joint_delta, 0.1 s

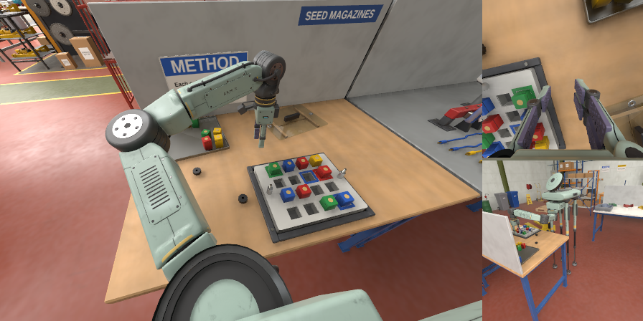R joints -29 102 76 100 -105 -101 27, 681 -189 103, 0 -1 -100, 98 -19 0, 41. Torso joints 619. Base. Camera 234 -17 497, 66 -14 -74, -21 -98 0

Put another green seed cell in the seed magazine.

R459511519466501507618500 B500500500
